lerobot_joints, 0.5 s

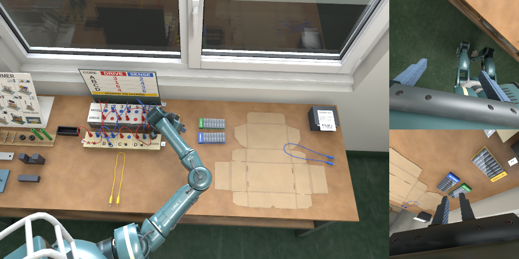R joints 97 66 -91 84 -115 102 69, 489 -527 951, 2 -47 -88, 83 50 -25, 23. L joints 18 127 25 129 -34 96 -135, 226 271 1116, 0 0 -100, 0 -100 0, 110. Torso joints 311. Base. Camera -117 -360 2196, 42 -16 -89, -34 -94 1
{"right_j1.pos": 97.1, "right_j2.pos": 65.8, "right_j3.pos": -91.0, "right_j4.pos": 83.9, "right_j5.pos": -115.5, "right_j6.pos": 102.3, "right_j7.pos": 69.5, "right_grip.pos": 20, "left_j1.pos": 18.0, "left_j2.pos": 126.8, "left_j3.pos": 25.2, "left_j4.pos": 129.0, "left_j5.pos": -34.2, "left_j6.pos": 96.4, "left_j7.pos": -135.1, "left_grip.pos": 100, "t1.pos": 310.9, "forward.pos": 0.0, "left.pos": 0.0, "turn_left.pos": 0.0}

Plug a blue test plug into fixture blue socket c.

{"right_j1.pos": 94.4, "right_j2.pos": 60.5, "right_j3.pos": -91.4, "right_j4.pos": 73.6, "right_j5.pos": -123.0, "right_j6.pos": 108.5, "right_j7.pos": 96.4, "right_grip.pos": 20, "left_j1.pos": 18.0, "left_j2.pos": 126.7, "left_j3.pos": 25.1, "left_j4.pos": 129.1, "left_j5.pos": -34.2, "left_j6.pos": 96.3, "left_j7.pos": -135.0, "left_grip.pos": 100, "t1.pos": 311.6, "forward.pos": 0.1, "left.pos": 0.0, "turn_left.pos": 0.0}
